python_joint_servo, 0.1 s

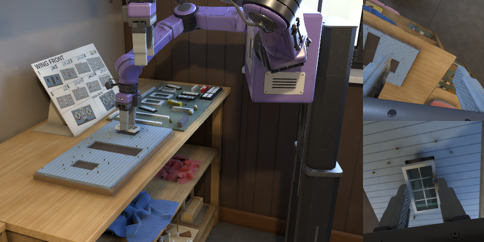R joints 93 23 64 84 75 71 56, 543 -80 55, 6 6 -100, -28 -96 -7, 42. L joints 164 62 41 114 -14 -121 82, 401 301 395, 0 0 -100, 0 100 0, 94. Torso joints 824. Base. Camera 235 1227 600, 8 -93 -37, -100 -8 -1
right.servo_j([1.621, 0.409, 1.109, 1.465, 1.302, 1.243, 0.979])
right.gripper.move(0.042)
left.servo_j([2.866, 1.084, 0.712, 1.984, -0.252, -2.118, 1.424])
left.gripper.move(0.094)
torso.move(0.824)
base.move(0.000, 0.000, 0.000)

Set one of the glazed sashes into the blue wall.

right.servo_j([1.614, 0.405, 1.109, 1.454, 1.303, 1.238, 0.974])
right.gripper.move(0.032)
